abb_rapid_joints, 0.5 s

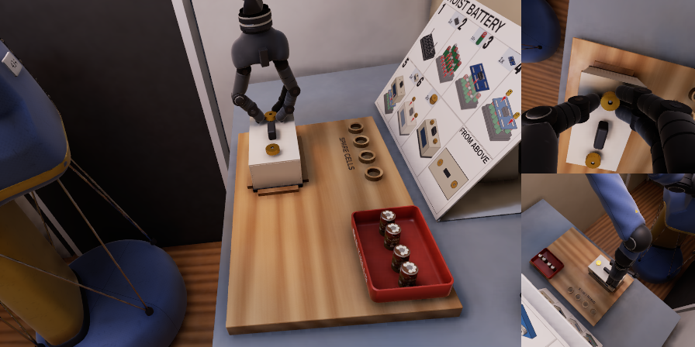R joints -32 123 32 124 -70 20 165, 591 -433 120, 0 0 -100, 94 -33 0, 20, tips 0 -22 176, 15 19 177, -15 21 178. Torso joints 539. Base. Camera 287 -1038 515, 30 71 -64, 86 -50 -15
MoveAbsJ [-32.4,123.0,32.5,124.5,-70.4,19.7,165.3], vmax, fine, tool0;
g_MoveTo 20.1;
Set_thumb [0.0,-22.5,175.8];
Set_index [15.2,19.0,176.9];
Set_middle [-15.2,21.2,177.8];
Set_torso [538.5];
Set_base [0.0,0.0,0.0];

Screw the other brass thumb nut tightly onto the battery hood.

MoveAbsJ [-31.4,123.8,31.2,124.6,-69.6,20.1,150.9], vmax, fine, tool0;
g_MoveTo 24.4;
Set_thumb [0.0,-23.5,175.8];
Set_index [15.2,22.3,176.9];
Set_middle [-15.2,24.8,177.8];
Set_base [-0.1,0.0,0.0];
